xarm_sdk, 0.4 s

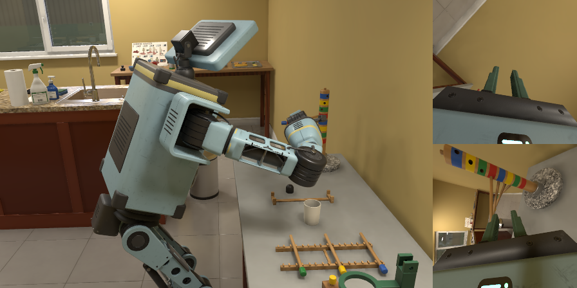R 614 2 234, 62 70 -37, 19 -59 -79, 27. L 364 782 265, 93 5 -38, 33 38 86, 27. Base. Camera -313 -1271 732, 36 87 -34, 92 -39 -3
right.set_servo_cartesian([613.7, 1.5, 234.2, -115.1, -29.7, -28.5])
right.set_gripper_position(206)
left.set_servo_cartesian([363.6, 781.9, 265.1, 113.6, 19.9, 101.3])
left.set_gripper_position(206)
base.move(0.0, 0.0, 0.0)

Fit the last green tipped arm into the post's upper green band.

right.set_servo_cartesian([543.9, -75.5, 211.3, -120.5, -40.6, -19.5])
left.set_servo_cartesian([363.6, 781.7, 265.1, 113.7, 19.9, 101.4])
base.move(0.0, 0.2, 0.0)
